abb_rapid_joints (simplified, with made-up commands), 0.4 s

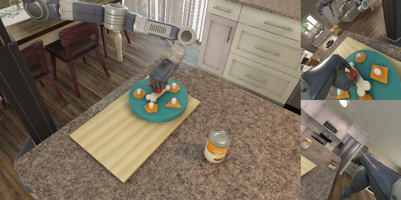R joints -55 19 48 134 4 -69 -16, 484 -101 238, 65 17 -74, 72 19 67, 96, tips 15 -12 123, 21 106 124, 4 106 125, -13 107 122, -28 104 102. L joints 42 83 -77 12 108 -106 -121, 536 450 87, 0 -1 -100, 5 100 -1, 14, tips 16 -26 124, 15 -67 125, 6 -45 63, -10 -43 56, -22 -42 51. Torso joints 602. Base. Camera 1063 -7 720, -55 43 -71, 62 79 0
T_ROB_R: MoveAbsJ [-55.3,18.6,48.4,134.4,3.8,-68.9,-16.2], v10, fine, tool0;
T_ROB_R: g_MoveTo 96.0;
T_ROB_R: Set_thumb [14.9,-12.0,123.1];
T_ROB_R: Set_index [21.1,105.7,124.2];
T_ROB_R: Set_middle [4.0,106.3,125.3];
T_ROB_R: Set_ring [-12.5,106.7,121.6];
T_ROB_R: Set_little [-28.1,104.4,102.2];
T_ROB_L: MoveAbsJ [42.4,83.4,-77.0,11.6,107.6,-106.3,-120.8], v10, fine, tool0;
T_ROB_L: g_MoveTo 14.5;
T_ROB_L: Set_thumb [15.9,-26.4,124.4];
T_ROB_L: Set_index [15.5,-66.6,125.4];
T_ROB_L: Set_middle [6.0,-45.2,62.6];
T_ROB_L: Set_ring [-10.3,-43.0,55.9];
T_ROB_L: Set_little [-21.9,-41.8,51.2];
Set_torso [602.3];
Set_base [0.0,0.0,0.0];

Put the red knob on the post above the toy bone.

T_ROB_R: MoveAbsJ [-55.4,18.7,48.4,134.3,3.7,-68.9,-16.2], v10, fine, tool0;
T_ROB_L: MoveAbsJ [42.7,83.4,-77.0,11.9,107.5,-106.0,-120.1], v10, fine, tool0;
T_ROB_L: g_MoveTo 17.2;
T_ROB_L: Set_thumb [15.9,-23.9,124.3];
T_ROB_L: Set_index [15.4,-69.0,125.5];
T_ROB_L: Set_middle [6.1,-44.8,62.6];
T_ROB_L: Set_ring [-10.4,-43.2,55.4];
T_ROB_L: Set_little [-21.3,-41.2,51.2];
Set_base [0.0,-0.1,0.0];
